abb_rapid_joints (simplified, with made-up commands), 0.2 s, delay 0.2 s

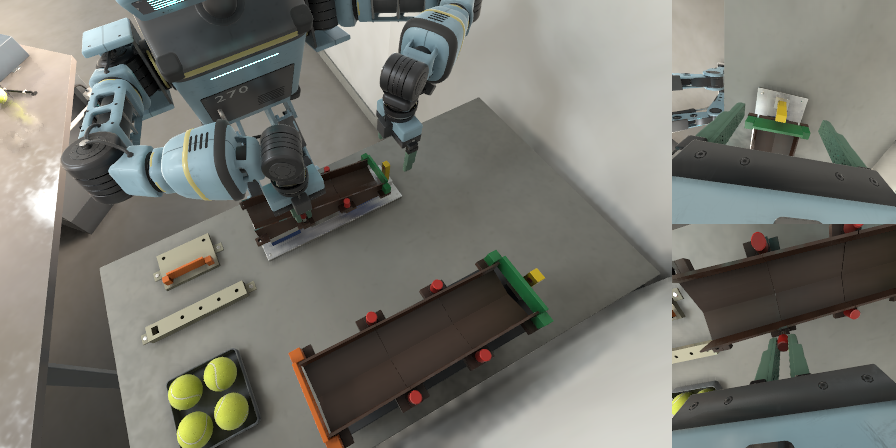R joints 132 16 -93 86 -79 90 70, 529 -33 148, 0 1 -100, 0 100 1, 13. L joints 133 52 -94 113 -81 92 152, 470 239 140, -1 0 -100, 100 0 -1, 104. Torso joints 355. Base. Camera 906 -89 794, -44 15 -89, 45 89 -7
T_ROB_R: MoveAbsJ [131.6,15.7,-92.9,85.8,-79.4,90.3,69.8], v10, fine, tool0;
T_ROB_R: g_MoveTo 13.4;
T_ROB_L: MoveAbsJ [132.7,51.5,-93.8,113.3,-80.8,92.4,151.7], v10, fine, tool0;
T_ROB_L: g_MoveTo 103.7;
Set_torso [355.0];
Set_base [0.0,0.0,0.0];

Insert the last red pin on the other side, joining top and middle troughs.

T_ROB_R: MoveAbsJ [131.0,15.9,-93.3,86.5,-80.0,89.6,70.2], v30, fine, tool0;
T_ROB_R: g_MoveTo 0.4;
Set_base [-0.1,0.2,0.0];
